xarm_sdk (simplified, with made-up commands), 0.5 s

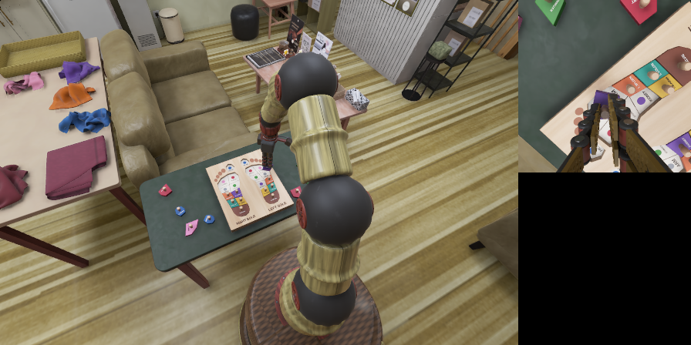R 575 -205 105, 1 0 -100, -72 69 -1, 10. Base. Camera 41 153 967, 49 -28 -83, -50 -87 0
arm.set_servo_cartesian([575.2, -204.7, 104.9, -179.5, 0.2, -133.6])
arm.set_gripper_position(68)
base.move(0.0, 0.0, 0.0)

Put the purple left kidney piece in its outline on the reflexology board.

arm.set_servo_cartesian([535.4, -148.0, 89.4, -180.1, 0.1, -95.3])
arm.set_gripper_position(46)
base.move(0.0, 0.1, 0.0)
